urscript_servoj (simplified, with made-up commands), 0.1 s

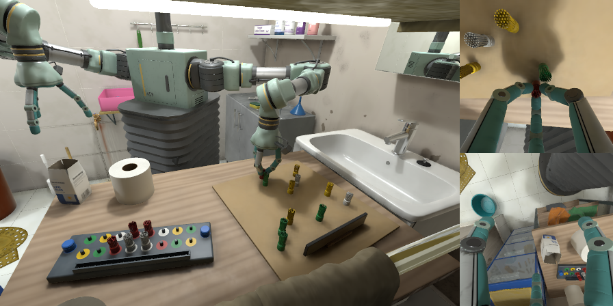R joints 105 25 -83 103 -116 124 127, 449 -81 202, 0 0 -100, 0 100 0, 142, tips 0 -82 147, 71 41 147, -71 41 147. L joints 82 110 -86 135 -123 102 -17, 211 480 43, 0 0 -100, 98 -18 0, 13, tips 0 14 147, 13 -7 147, -13 -8 147. Torso joints 257. Base. Camera 784 590 413, -81 -32 -48, -38 92 3
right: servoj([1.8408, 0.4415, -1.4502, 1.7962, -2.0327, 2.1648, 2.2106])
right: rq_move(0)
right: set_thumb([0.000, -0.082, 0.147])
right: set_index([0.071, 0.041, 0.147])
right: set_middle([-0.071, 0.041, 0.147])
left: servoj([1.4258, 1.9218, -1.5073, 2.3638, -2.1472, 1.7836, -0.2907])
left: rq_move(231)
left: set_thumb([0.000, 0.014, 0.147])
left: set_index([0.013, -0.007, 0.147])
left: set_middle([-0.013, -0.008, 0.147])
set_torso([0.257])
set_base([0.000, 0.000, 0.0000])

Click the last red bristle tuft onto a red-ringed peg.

left: servoj([1.4260, 1.9225, -1.5046, 2.3653, -2.1465, 1.7866, -0.2910])
left: rq_move(255)
left: set_thumb([0.000, 0.001, 0.139])
left: set_index([-0.005, 0.003, 0.135])
left: set_middle([0.005, 0.002, 0.134])
